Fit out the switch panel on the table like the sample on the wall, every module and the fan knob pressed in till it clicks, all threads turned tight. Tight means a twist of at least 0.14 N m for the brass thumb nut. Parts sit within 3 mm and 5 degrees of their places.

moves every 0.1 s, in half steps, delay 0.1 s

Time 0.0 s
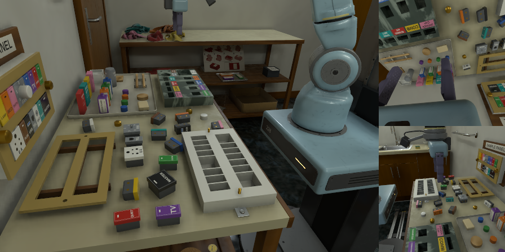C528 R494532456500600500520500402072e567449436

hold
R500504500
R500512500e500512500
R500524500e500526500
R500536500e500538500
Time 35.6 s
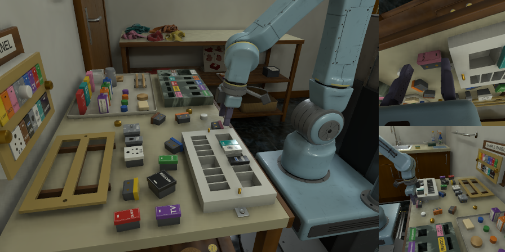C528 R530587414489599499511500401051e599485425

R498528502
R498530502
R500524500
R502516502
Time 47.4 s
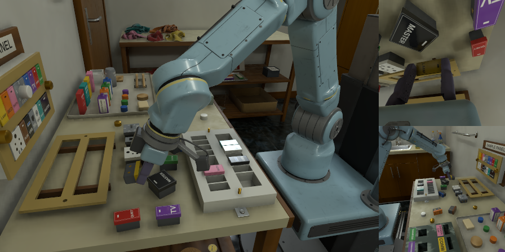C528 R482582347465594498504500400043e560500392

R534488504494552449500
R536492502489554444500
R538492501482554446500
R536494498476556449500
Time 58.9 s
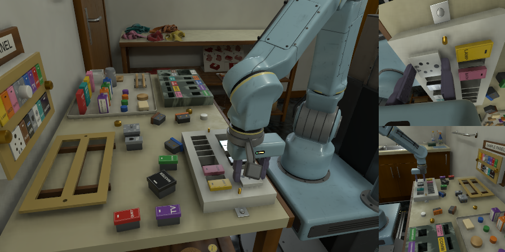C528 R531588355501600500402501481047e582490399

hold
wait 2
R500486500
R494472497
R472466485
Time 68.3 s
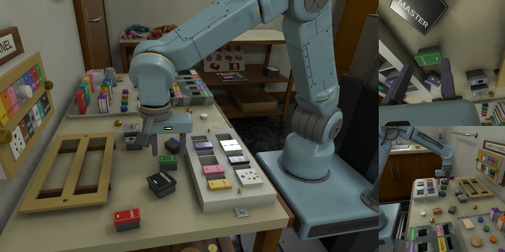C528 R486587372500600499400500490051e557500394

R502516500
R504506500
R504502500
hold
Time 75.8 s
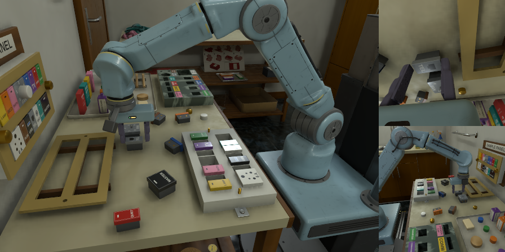C528 R463590392500600500402500480051e539510399

hold
hold
hold
hold
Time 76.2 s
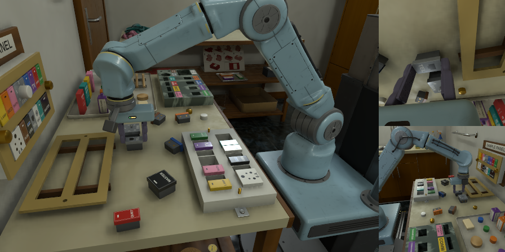C528 R463590392500600500402500480044e539510399

hold
R500500500500500500490
hold
hold
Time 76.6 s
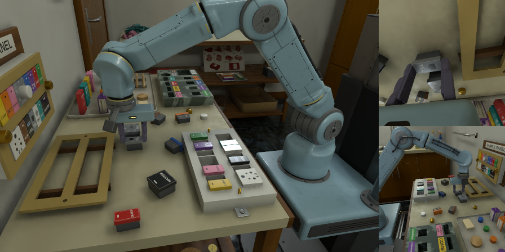C528 R463590392500600500402500480044e539510399

hold
hold
R500486500
R502470500
R519452494
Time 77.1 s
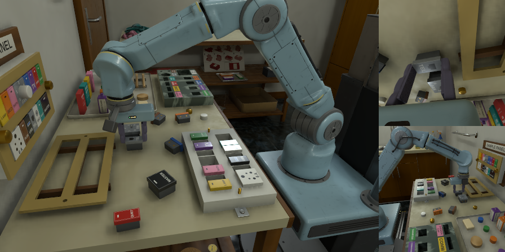C528 R463589392500600500402500480044e539510399

R540448489
R569458482
R589478477
R600488474
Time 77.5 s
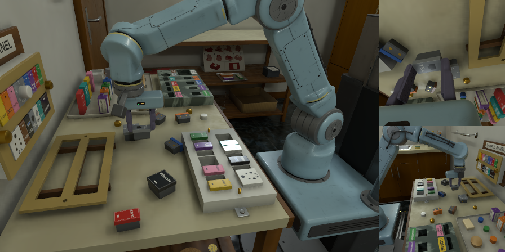C528 R471579390500600500402500480044e548503400

R602494472
R602496472
R602498472
R602498474
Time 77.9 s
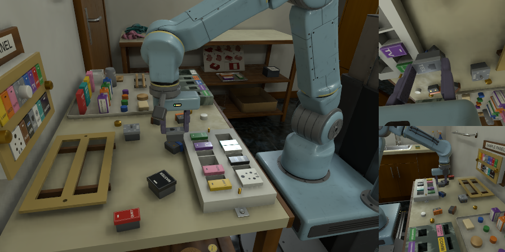C528 R493578384499600500402499480044e566494403

R602500472
R600502474
R594504475
R573508481
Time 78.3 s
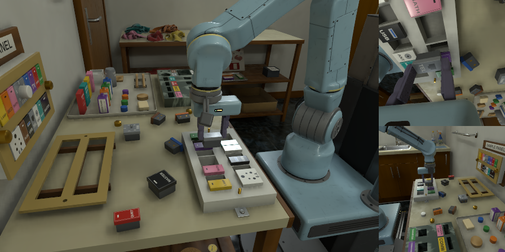C528 R518578378499600500402499480044e584488411

R550512486
R525508493
hold
hold
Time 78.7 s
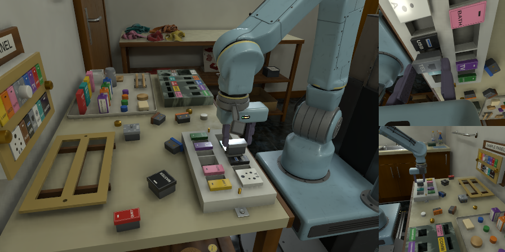C528 R527579376500600500402500480044e587487413

hold
R500508500
R498516500500500498500
R498520500
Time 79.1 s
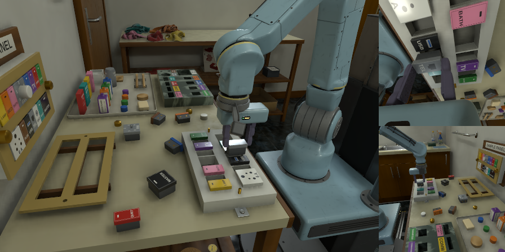C528 R527581376500600500402500480044e586487412

R500518500
R502520500
R500524500
R500528498
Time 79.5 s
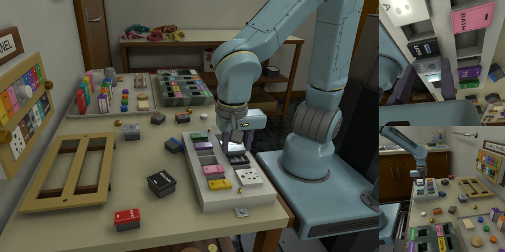C528 R527585376501600501402501480044e585487410

R500532498
R500530500
R500532500
hold
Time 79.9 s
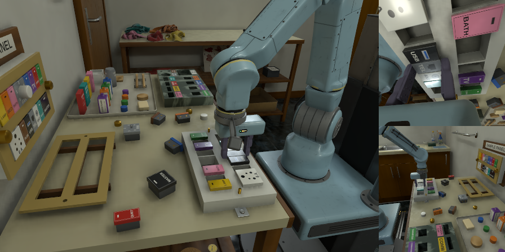C528 R527588376502600501402502480044e582488408

hold
R500512498
R500504498500500502510
R500502500500500502507
R500500500
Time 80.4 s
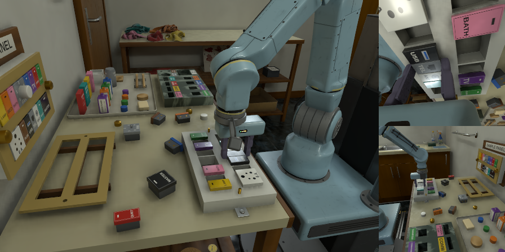C528 R527588375501600501402501480050e583488408

hold
hold
hold
R500484500
R498472498
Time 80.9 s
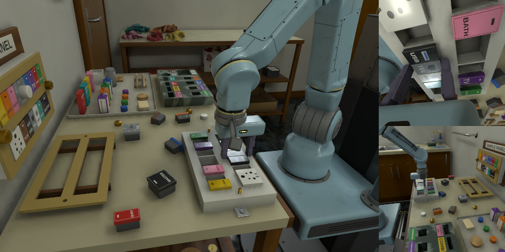C528 R527588376501600501402501480051e583488409

R491470493500490500500
R484478484500478500500
R477486477498460500500
R471494472498444500500
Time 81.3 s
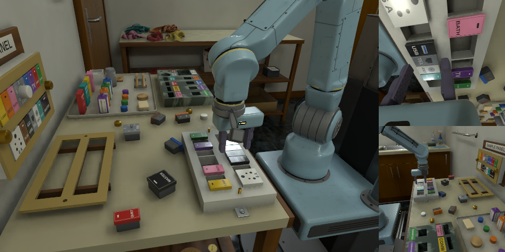C528 R524582373501600500405501469051e584488410

R468498468500432500500
R466498466500426502500
R464498463500424502500
R464498463500424500500
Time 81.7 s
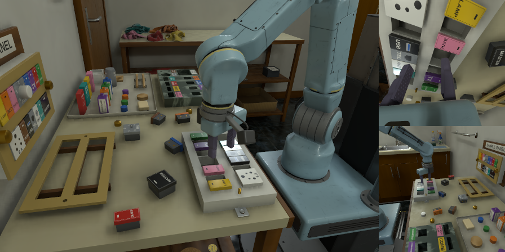C528 R517581366500600500432500427051e578490405

R464500463500424500500
R464500465500424500500
R462500463500424500500
R462500463498424500500
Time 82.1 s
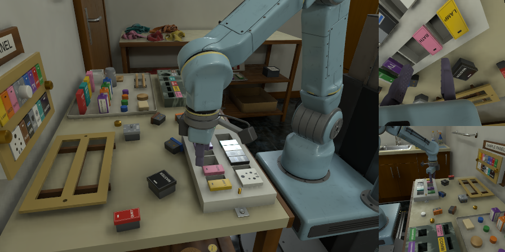C528 R508581357501600500490501401051e568494399

R464500463498426502500
R464500463500424502500
R464500461500424500500
R464500463500424500500
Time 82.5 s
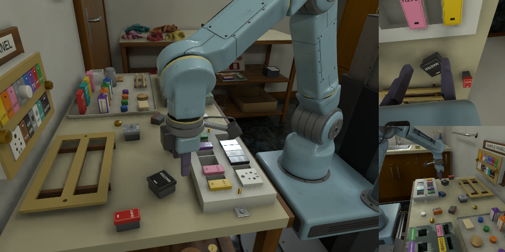C528 R501581349501600500545500411051e560498395

R464500465500424500500
R464502465498424500500
R466502466498424502500
R466502468500424502500
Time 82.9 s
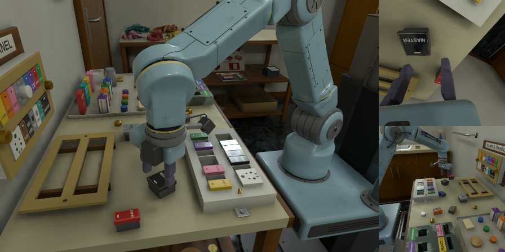C528 R494581342501600500582499443051e553503393

R468502466500424500500
R470502468500424500500
R473502473500428500500
R475504477498436500500
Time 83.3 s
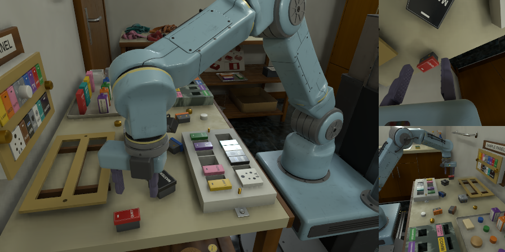C528 R487581335500600500600500496051e545509391

R480510483498454500500
R487510488500472502500
R495506491500488502500
hold
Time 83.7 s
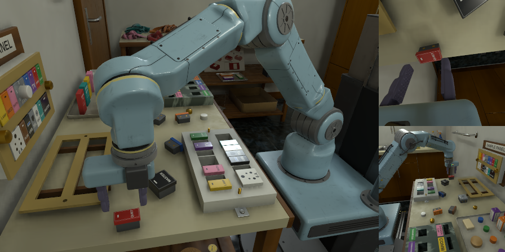C528 R484583332500600500596500526051e539514389

R500502500500500500500
hold
R500502500
R502514502
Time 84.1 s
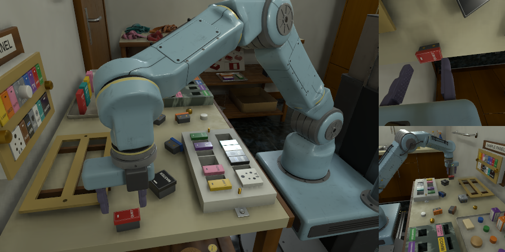C528 R484583332500600500596500527051e539514389

R502526502500498500500
R502530502
R500524500
R498516500
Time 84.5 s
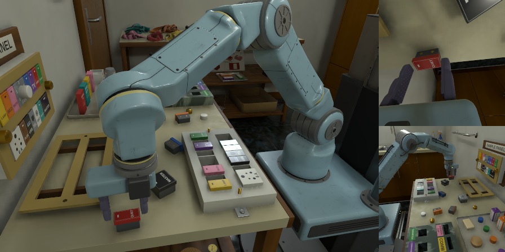C528 R484589332500600500596500528051e538515389

R496508498
hold
R498500500
R500500500500500500486
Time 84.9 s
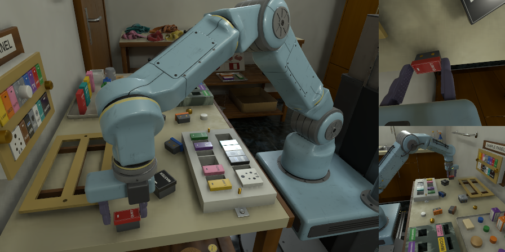C528 R483590332500600500596500527051e538515388

R500500500
hold
hold
hold
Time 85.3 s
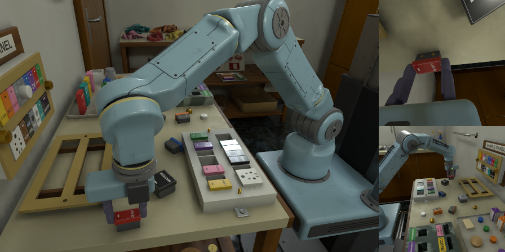C528 R483590332500600500596500527044e538516388

hold
R500500500500500500490
hold
hold
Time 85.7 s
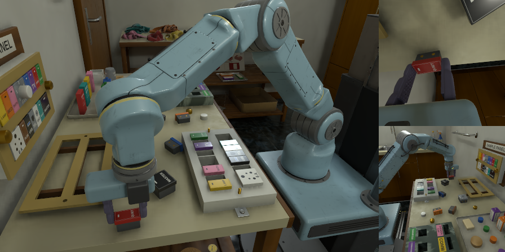C528 R483590332500600500596500527044e538516388

hold
hold
R500484500
R502468504
R510454519
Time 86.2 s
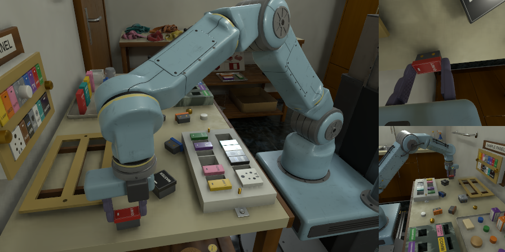C528 R483588332500600500596500527044e538515389

R522448537500502500500
R537458563
R548476584500504500500
R555488595
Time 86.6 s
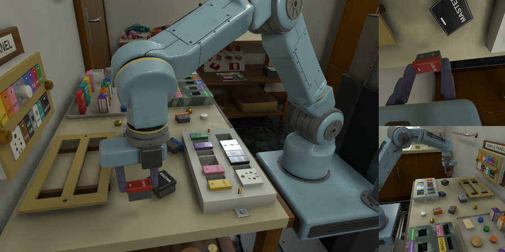C528 R489579342500600500596500526044e544507395

R555494595500504498500
R555496595
R555498595502504500500
R555498593
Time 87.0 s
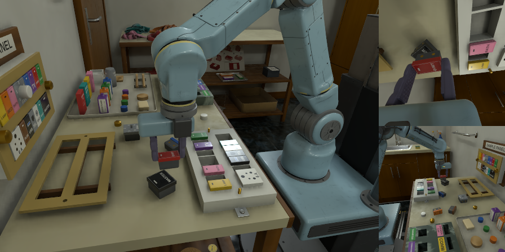C528 R501577363500600499597500524044e558496408

R555500595500504500500
R553502593500504498500
R550504587
R540508569500502500500
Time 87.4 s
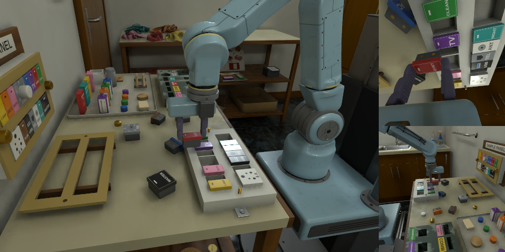C528 R513578383500600500598500521044e574489417

R528512548500502500500
R513508524
hold
hold
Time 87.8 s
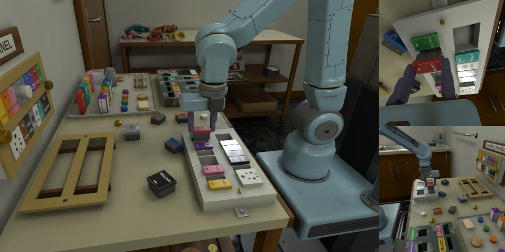C528 R517580392500600500598500520044e582487420

R500500500
R500502500
R500508500
R498514500
R498518500
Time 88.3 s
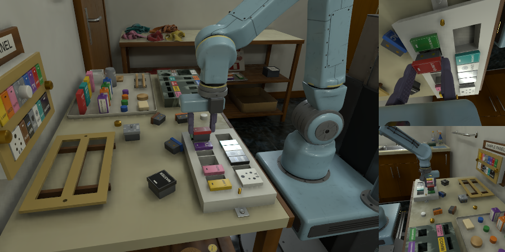C528 R517581392500600500598500520044e581487420

R500520500
R500522500
R500524500500502502500
R500528500
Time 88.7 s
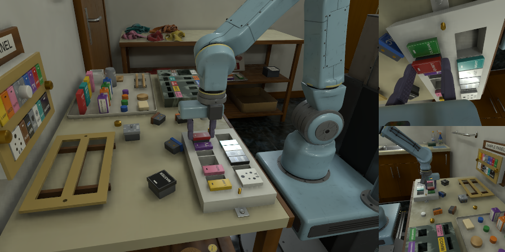C528 R517585392500600500598500520044e579488420

R500532500
R500528500
R500530500
hold
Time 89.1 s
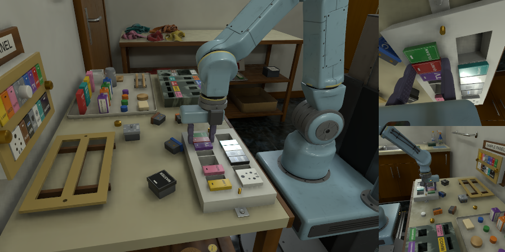C528 R517588392498600499598502519044e578488419

hold
R500512500
R500504500500500496510
R500502500500500496507
hold
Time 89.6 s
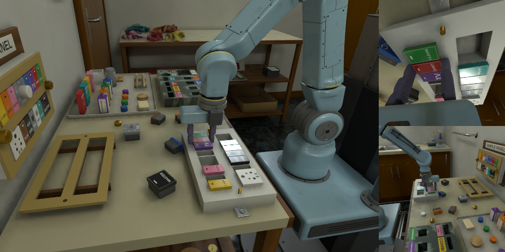C528 R517588392499600500598501519051e577488419

hold
hold
hold
R500486500
R499472506
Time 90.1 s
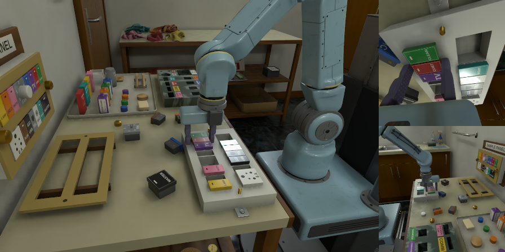C528 R517588392500600500598500519051e577488419

R493470527496496500500
R486478551490494497500
R479486574484494496500
R473494587480492496500
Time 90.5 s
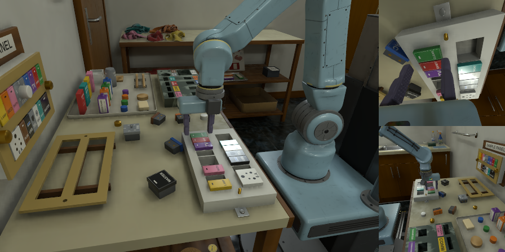C528 R516583398501600497598500521051e581487421

R473500593480492496500
R472500595480492496500
R473500593480490496500
R473504593481490494500
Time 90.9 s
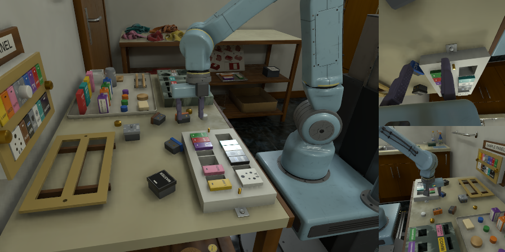C528 R509582419505598480596500528051e575489429

R473508589481490494500
R476512584481492494500
R485522559487494494500
R492528533492496497500
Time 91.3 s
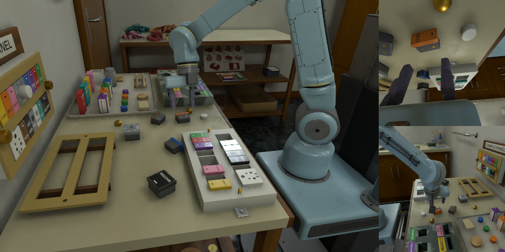C528 R504583436511594469594500533051e566492437

R497520512
hold
hold
hold
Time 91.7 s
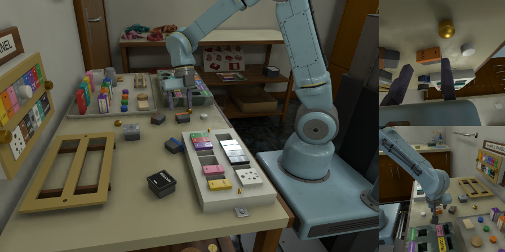C528 R503587440513593465594500535051e562494440

R500514500
R500528500500498500500
R500532500
R500526500
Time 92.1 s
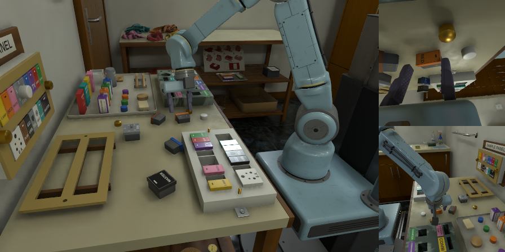C528 R503590440513593466594500535051e561495441

R496516500
hold
R498502498
R498500500500500500491
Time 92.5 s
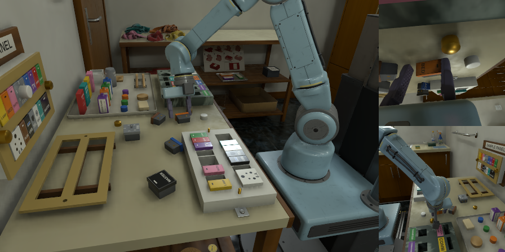C528 R502594440513593466593500536051e558496442

hold
R500500500
hold
hold
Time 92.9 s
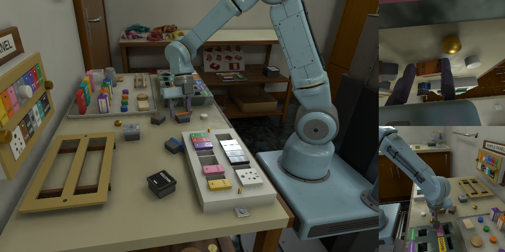C528 R502594440513593466593500536044e558496442

R500500500500500500497
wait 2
R500486500
R500468500
R501446494502502500500
